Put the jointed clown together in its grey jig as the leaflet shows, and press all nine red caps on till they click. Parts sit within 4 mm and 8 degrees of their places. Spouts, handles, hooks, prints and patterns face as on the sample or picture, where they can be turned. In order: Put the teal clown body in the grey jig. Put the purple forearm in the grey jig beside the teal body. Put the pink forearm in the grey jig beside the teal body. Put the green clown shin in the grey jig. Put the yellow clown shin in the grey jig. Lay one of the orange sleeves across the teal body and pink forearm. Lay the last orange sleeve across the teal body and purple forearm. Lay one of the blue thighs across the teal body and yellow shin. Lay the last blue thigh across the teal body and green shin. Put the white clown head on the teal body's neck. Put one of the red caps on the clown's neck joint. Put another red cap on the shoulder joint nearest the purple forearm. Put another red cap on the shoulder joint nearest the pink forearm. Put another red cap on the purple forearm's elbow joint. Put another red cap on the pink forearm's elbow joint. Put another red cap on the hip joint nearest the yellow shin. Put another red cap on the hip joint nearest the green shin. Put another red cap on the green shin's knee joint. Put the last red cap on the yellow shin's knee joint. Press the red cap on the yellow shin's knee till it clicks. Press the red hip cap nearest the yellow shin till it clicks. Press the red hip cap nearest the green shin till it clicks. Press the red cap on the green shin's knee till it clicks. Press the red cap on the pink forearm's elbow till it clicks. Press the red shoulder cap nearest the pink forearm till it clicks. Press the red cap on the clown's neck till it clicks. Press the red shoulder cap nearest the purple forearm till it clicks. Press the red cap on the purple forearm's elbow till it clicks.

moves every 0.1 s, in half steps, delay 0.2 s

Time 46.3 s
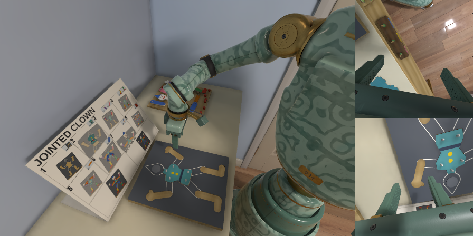C543 R501628356501600499473500404050e531586418 L553609250500600500554500416110e605532204

R490498610e561476557
R490500610502502500497e566490543
R492502610e569504529
R492500612502502500497e565512519
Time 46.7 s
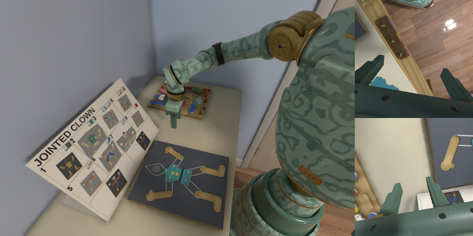C543 R499628379500600499472499404044e544579433 L553609250500600500554500416110e605532204

R492500614e559516513
R492502612502502500497e550516507
R492502612e540514502
R492502610502502500497e530512500
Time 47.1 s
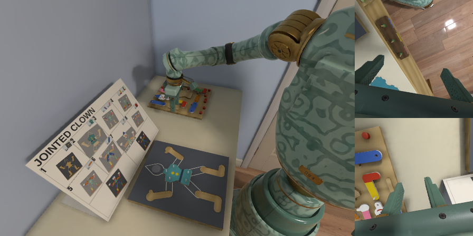C543 R497628403500600499471500404038e558581438 L553609250500600500554500416110e605532204

R494502612e522510497
R494502610502502500497e512508497
R494504612e502508496
R492504612500502498497e492506496
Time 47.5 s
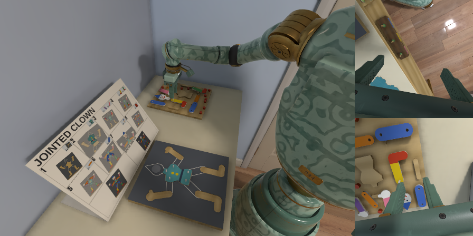C543 R495628427500600500470500405032e565583438 L553609250500600500554500416110e605532204

R492502610500504498500e482502495
R492502612
R492506610502502500500
R493512608
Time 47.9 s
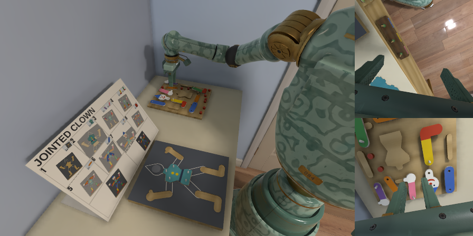C543 R493628450501600499468500405029e563584438 L553609250500600500554500416110e605532204

R495520596502502500500
R496530578
R497536554
R500538530
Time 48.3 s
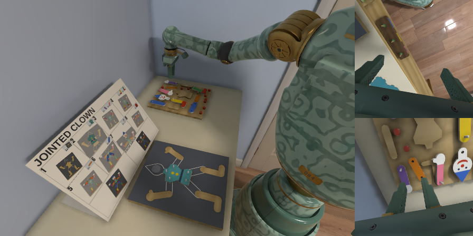C543 R491630472500600499467499405029e555580438 L553609250500600500554500416110e605532204

R501534512
R502526504
R500516500
hold
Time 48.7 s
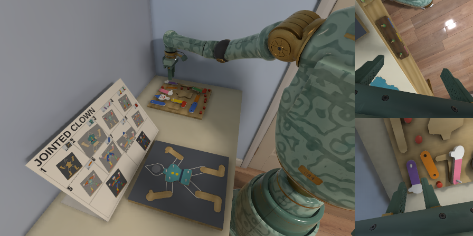C543 R491637478501600500467500405029e550578437 L553609250500600500554500416110e605532204

hold
hold
R502506500
R500512500
R500516500
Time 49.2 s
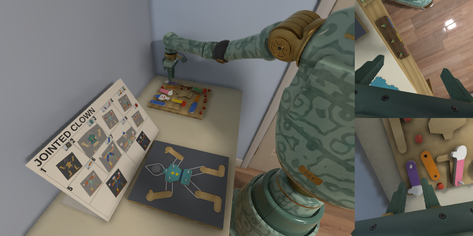C543 R491639478501600500467500405029e549578437 L553609250500600500554499416110e605532204

R500518500
R500520498
R500518500
R500514500
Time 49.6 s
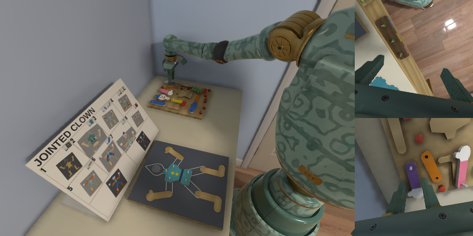C543 R491642478501600500467500405029e548579436 L553609250500600500554499416110e605532204

R500508500
hold
hold
R500500500500500500497
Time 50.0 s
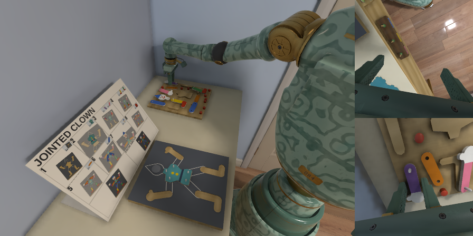C543 R491645478501600500467500405029e547579435 L553609250500600500554499416110e605532204

R500500500498500500496
hold
R500498500500500500497
hold
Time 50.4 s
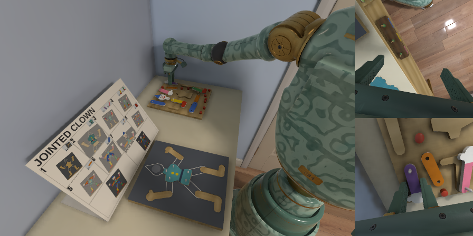C543 R491646478501600499467499405025e547579435 L553609250500600500554499416110e605532204

R502500500500500500497
hold
R502500500500500500497
hold
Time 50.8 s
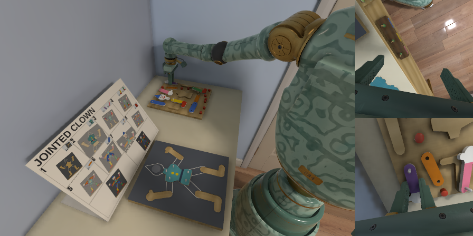C543 R491645478501600499467500405020e547579435 L553609250500600500554500416110e605532204

hold
R500500500500500500508
hold
hold
hold
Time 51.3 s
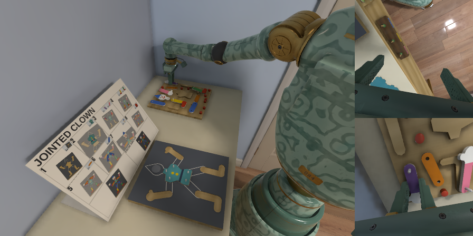C543 R491646478501600499467500405020e547579435 L553609250500600500554500416110e605532204

hold
R500486500
R500472500
R502452498
R502440496
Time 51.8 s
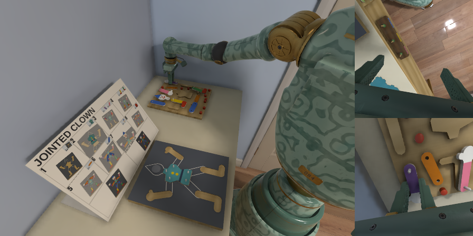C543 R491644478501600500467500405020e547579435 L553609250500600500554499416110e605532204

R503434484500498500500
R502436468500496500500
R505448442498496500500
R506464420498494500500
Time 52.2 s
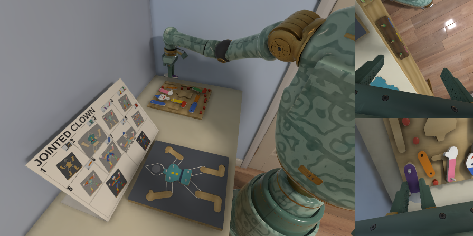C543 R491631476500600500468500405020e551578438 L553609250500600500554499416110e605532204

R507482402498492498500
R507496392498490498500
R508502386498490500500
R508502386496490500500e520510497
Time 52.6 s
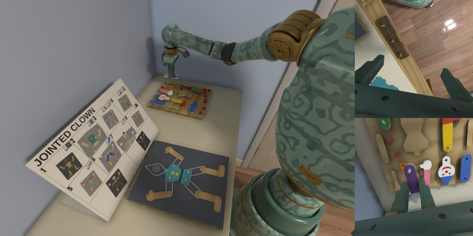C543 R492624458500600501473501404020e559581438 L553609250500600500554499416110e605532204

R508502386496492500500e510504499
R506502386498492500500e500498500
R504502386498490500500e492496502
R504500388498490500500e480492501
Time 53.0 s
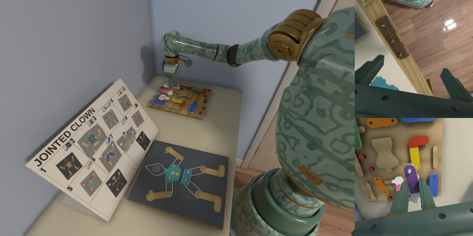C543 R493624435500600501479501402020e564583438 L553609250500600500554499416110e605532204

R504502386498490498500e472492499
R502500386496492500500
R500500386496492500500
R498500388498490500500e440482489
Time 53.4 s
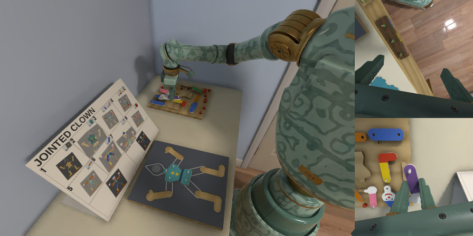C543 R494625411500600501486501401020e560582438 L553609250500600500554499416110e605532204

R498500388498490500500e433482483
R496500388498492500500e429484474
R496498388498492500500e426490464
R494498390498492500500e428506450
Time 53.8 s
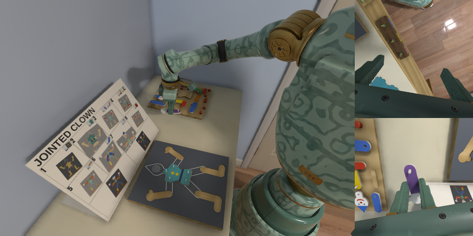C543 R493625387500600501493501400020e548578436 L553609250500600500554499416110e605532204

R494500390496492500500e437526435
R492500387496490500500e444536421
R492498387498490502500e448538411
R490498387500492502500e451536405
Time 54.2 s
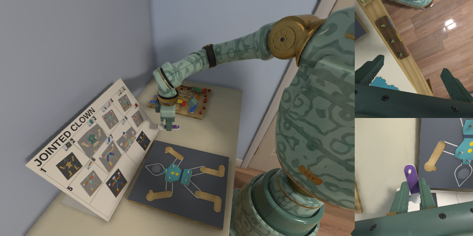C543 R492625364500600500499500400020e533578426 L553609250500600500554499416110e605532204

R490500387498492500500e455530400
R488500387498490500500e463524398
R488498389498490502500e469518396
R489500391498492502500e477516397
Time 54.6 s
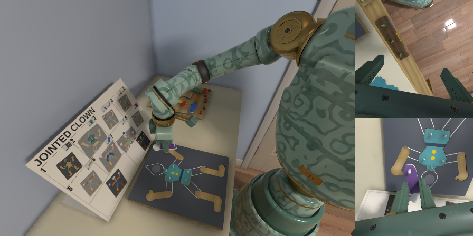C543 R490625340501600500506500400020e522586406 L553609250500600500554499416110e605532204

R489510397500492502500e489518399
R491522409500492502500e501520406
R493538434498494500500
R496550458498496500500
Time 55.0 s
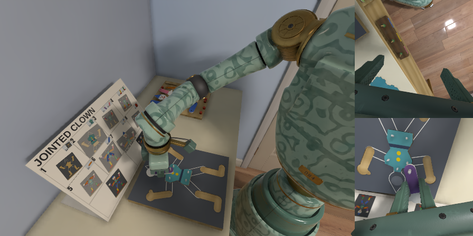C543 R487626317500600500513500401020e517589384 L553609250500600500554499416110e605532204

R497556482
R498556494
R500546500
R500532500
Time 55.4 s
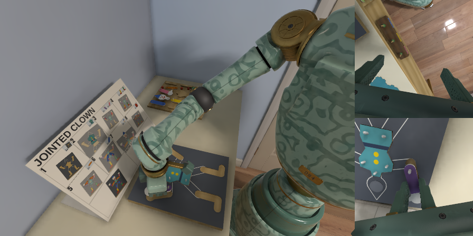C543 R486636309500600500515500401020e520594372 L553609250500600500554499416110e605532204

R500516502
hold
hold
hold
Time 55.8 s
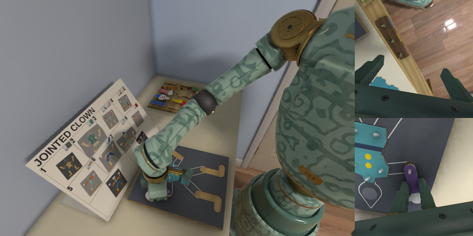C543 R486642309500600499515499401020e523597372 L553609250500600500554500416110e605532204

hold
R502502500
R504504500
R504506500
R502506500
R500508500
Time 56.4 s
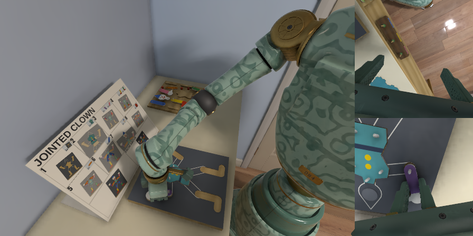C543 R487643309500600499515499401020e523597372 L553609250500600500554500416110e605532204

R500508500
hold
R502502502
hold
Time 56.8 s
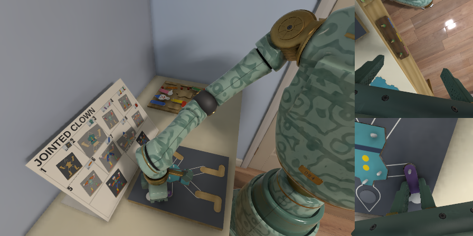C543 R487645309500600499515499401020e523597372 L553609250500600500554500416110e605532204

hold
hold
R500500500500500500510
R500498500500500500507
hold
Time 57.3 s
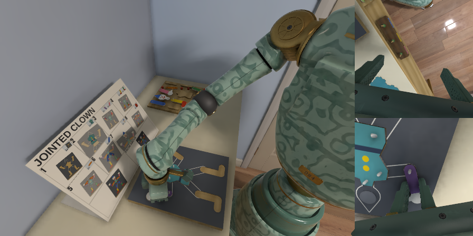C543 R487645309500600499515499401020e524598372 L553609250500600500554500416110e605532204

hold
R500492500
R502480500
R502464500
